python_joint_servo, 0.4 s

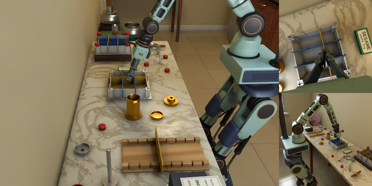R joints 12 38 8 113 -18 9 11, 571 -48 54, 35 -1 -94, -1 -100 0, 2. Torso joints 387. Base. Camera 611 1157 704, -6 -85 -53, -100 7 1
arm.servo_j([0.215, 0.663, 0.136, 1.977, -0.309, 0.160, 0.187])
arm.gripper.move(0.002)
torso.move(0.387)
base.move(0.000, 0.000, 0.000)

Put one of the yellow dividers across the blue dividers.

arm.servo_j([0.214, 0.663, 0.135, 1.978, -0.309, 0.160, 0.187])
arm.gripper.move(0.022)
